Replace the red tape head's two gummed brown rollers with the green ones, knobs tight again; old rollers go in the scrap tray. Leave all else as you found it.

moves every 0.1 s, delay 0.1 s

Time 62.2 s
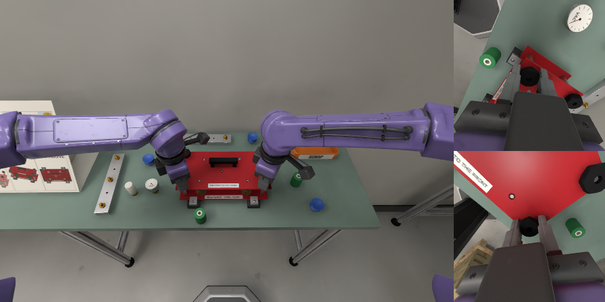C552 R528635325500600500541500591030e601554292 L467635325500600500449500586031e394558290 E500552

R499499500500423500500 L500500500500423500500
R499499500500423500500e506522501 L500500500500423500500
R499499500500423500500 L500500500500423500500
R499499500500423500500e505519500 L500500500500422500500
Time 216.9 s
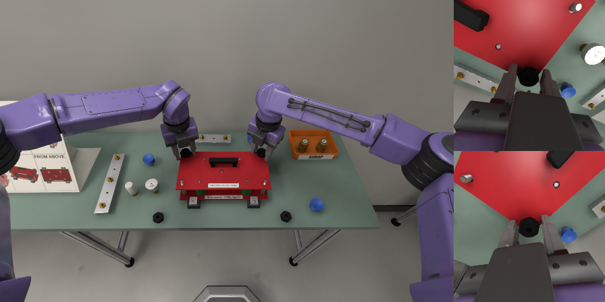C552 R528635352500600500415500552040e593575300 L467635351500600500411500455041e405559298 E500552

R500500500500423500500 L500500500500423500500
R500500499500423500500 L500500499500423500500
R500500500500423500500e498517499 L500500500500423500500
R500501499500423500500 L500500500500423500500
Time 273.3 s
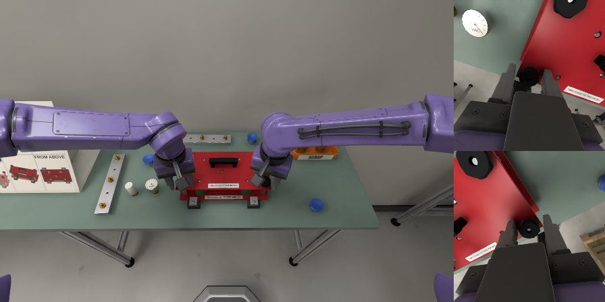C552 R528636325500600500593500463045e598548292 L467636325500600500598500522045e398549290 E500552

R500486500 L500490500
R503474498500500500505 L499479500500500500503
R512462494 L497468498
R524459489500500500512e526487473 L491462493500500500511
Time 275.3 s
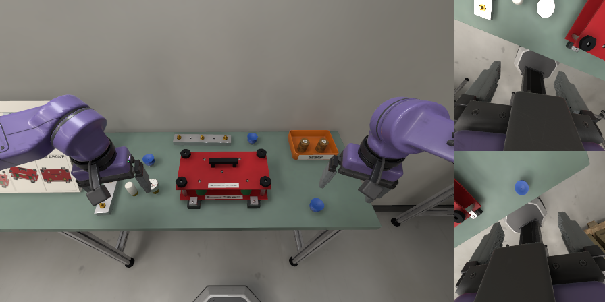C552 R570613307500600500593500463093e631560250 L440613307500600500598500521092e373551257 E500552

hold
hold
hold
hold
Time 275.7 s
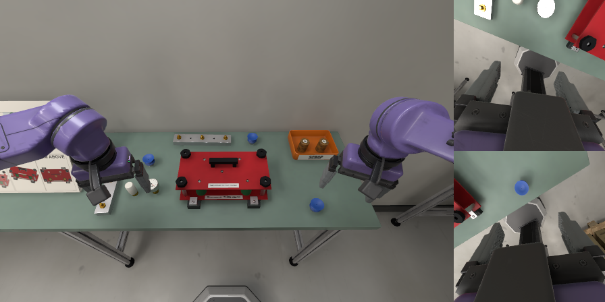C552 R570613307500600500593500463093e631560250 L440613307500600500598500521092e373551257 E500552

done
